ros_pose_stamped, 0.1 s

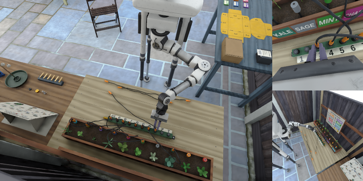R 802 130 81, 65 -2 -76, -2 -100 1, 12. Base. Camera 1146 114 1151, -48 -16 -86, -29 96 -2
pose: {position: {x: 0.8019, y: 0.1304, z: 0.0805}, orientation: {x: 0.939, y: -0.008, z: 0.345, w: 0.009}}
gripper: {position: 0.0121}
base: {forward: 0.0000, left: 0.0000, turn_left: 0.000}

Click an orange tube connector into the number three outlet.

pose: {position: {x: 0.8020, y: 0.1303, z: 0.0746}, orientation: {x: 0.940, y: -0.009, z: 0.341, w: 0.007}}
gripper: {position: 0.0000}
base: {forward: -0.0002, left: 0.0000, turn_left: 0.000}
